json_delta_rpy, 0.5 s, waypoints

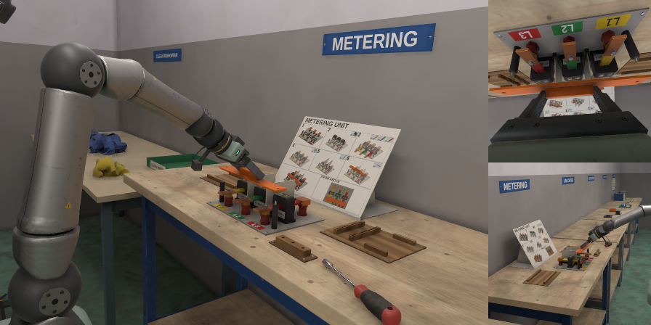R 594 148 137, 76 -2 -65, 4 100 1, 89. Base. Camera -48 -696 385, 58 79 -21, 81 -59 4

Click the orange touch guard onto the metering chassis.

{"arm": {"position": {"x": -3.1, "y": 8.7, "z": -24.6}, "rotation": {"roll": -0.2, "pitch": 0.1, "yaw": 2.4}, "grip": 0.72}}
